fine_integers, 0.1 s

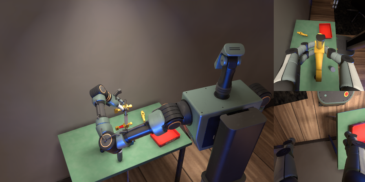R 401 -201 154, 0 0 -100, 0 100 0, 126, tips 0 -75 146, 12 74 147, -12 74 147. L 473 345 347, 9 -66 -74, -99 -13 0, 17, tips 0 17 144, 12 -18 147, -12 -17 146. Base. Camera -681 652 1422, 74 -25 -62, -32 -95 0
40108,-20105,15365,1,-31395,15,12610,0,-7489,14558,1152,7364,14674,-1151,7364,14674,47259,34506,34720,19219,-16929,7391,1738,0,1719,14419,1151,-1756,14656,-1151,-1703,14604,0,0,0

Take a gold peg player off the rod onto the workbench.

40108,-20118,15357,0,-31395,34,12610,0,-7487,14560,1152,7360,14675,-1151,7360,14675,47225,34497,40097,19202,-16917,7382,238,0,-1885,12216,1152,1557,12957,-1151,1220,13165,0,-1,-2
